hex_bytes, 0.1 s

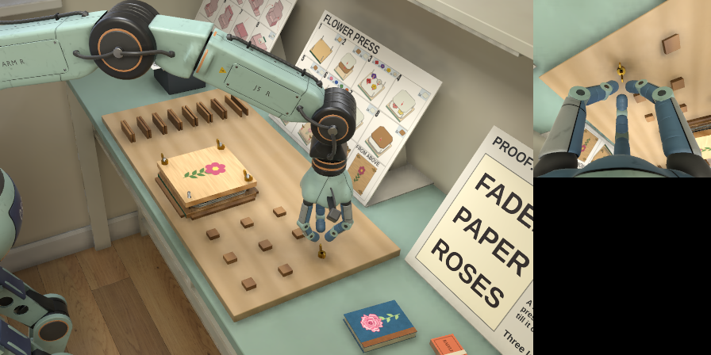R 125 769 881, 0 100 1, -89 0 45, 13, tips 0 -15 147, 12 7 147, -13 7 146. Base. Camera 1632, 2 59 81, 100 -3 0

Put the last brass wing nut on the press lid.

8007F98557FD802813E84800800800800800800800800800800800800
